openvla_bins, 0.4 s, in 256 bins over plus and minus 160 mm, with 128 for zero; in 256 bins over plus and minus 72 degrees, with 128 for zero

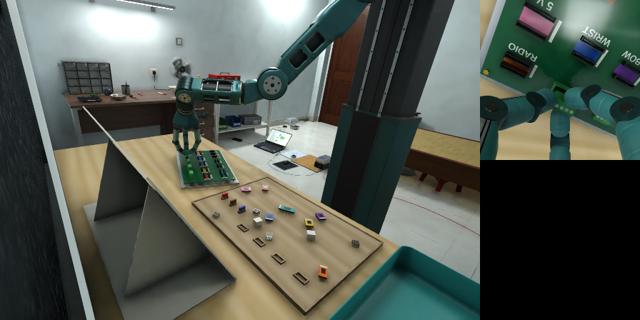R -201 -38 927, -6 92 40, 27 40 -88, 9, tips 0 -12 151, 12 7 152, -11 6 152. Base. Camera 400, 7 -92 -39

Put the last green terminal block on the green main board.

128 129 129 127 128 128 0 128 128 128 128 128 128 128 128 128 128 128 128
